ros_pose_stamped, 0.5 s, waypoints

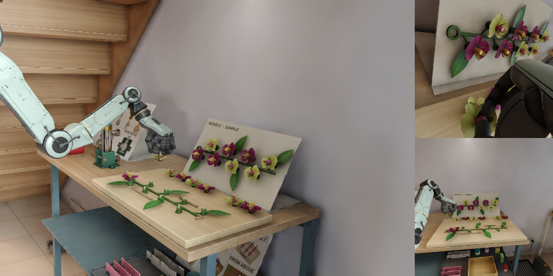R 658 210 101, 0 0 -100, 86 -50 0, 1, tips 22 41 129, 25 67 131, 8 54 75, -13 51 67. Camera 424 -1309 481, 26 95 -19, 96 -26 5
pose: {position: {x: 0.6581, y: 0.2095, z: 0.1010}, orientation: {x: -0.867, y: -0.499, z: -0.001, w: 0.000}}
gripper: {position: 0.0010}
thumb: {thumb_x: 0.0223, thumb_y: 0.0406, thumb_z: 0.1288}
index: {index_x: 0.0248, index_y: 0.0673, index_z: 0.1307}
middle: {middle_x: 0.0082, middle_y: 0.0541, middle_z: 0.0752}
ring: {ring_x: -0.0135, ring_y: 0.0514, ring_z: 0.0671}

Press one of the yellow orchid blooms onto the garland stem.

pose: {position: {x: 0.6182, y: 0.0966, z: 0.1048}, orientation: {x: -0.869, y: -0.495, z: -0.001, w: 0.000}}
gripper: {position: 0.0000}
thumb: {thumb_x: 0.0231, thumb_y: 0.0469, thumb_z: 0.1258}
index: {index_x: 0.0258, index_y: 0.0613, index_z: 0.1276}
middle: {middle_x: 0.0083, middle_y: 0.0533, middle_z: 0.0759}
ring: {ring_x: -0.0134, ring_y: 0.0506, ring_z: 0.0677}
